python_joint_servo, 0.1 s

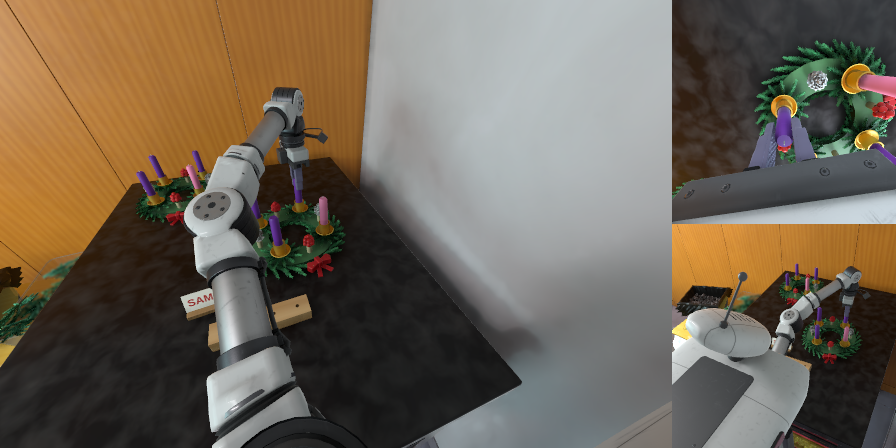R joints -14 105 80 46 86 107 46, 889 -112 133, 0 0 -100, -99 -17 0, 21. Torso joints 667. Base. Head -18 38. Camera 252 -27 471, 75 -25 -62, -31 -95 0
arm.servo_j([-0.247, 1.829, 1.389, 0.810, 1.506, 1.874, 0.807])
arm.gripper.move(0.021)
torso.move(0.667)
base.move(0.000, 0.000, 0.000)
head.move(-0.318, 0.665)

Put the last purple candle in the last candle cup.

arm.servo_j([-0.248, 1.828, 1.389, 0.811, 1.507, 1.873, 0.807])
arm.gripper.move(0.032)
